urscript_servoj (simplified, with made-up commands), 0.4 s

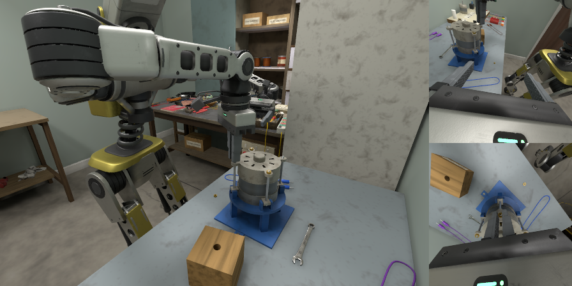R joints 104 31 -101 102 -79 84 -156, 429 -100 195, 0 0 -100, -70 71 0, 9. L joints 81 72 -97 100 -22 69 -99, 374 194 198, -18 -92 -35, -98 19 0, 110. Torso joints 417. Base. Camera 592 -540 426, -41 83 -39, 90 43 -2
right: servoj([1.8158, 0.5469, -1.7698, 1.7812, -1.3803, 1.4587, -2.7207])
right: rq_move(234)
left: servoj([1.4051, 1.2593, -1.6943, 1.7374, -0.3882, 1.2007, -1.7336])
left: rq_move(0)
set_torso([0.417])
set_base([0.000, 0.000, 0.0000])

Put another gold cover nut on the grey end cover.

right: servoj([1.8301, 0.5385, -1.8087, 1.7802, -1.3731, 1.4260, -2.3062])
right: rq_move(255)
left: servoj([1.4033, 1.2582, -1.6949, 1.7351, -0.3877, 1.2011, -1.7361])
set_base([0.000, 0.000, -0.0002])
